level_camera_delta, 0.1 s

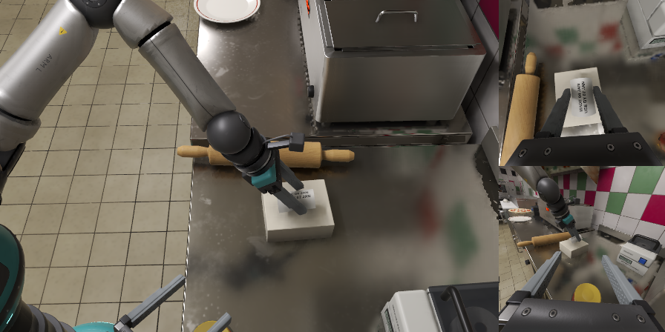R -77 650 248, 63 22 74, 76 -2 -64, 80. L 87 740 489, 55 84 2, 3 0 -100, 45. Camera 829, -1 80 61, 100 1 0

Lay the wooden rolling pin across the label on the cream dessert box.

R500500500 L503514506499495500500
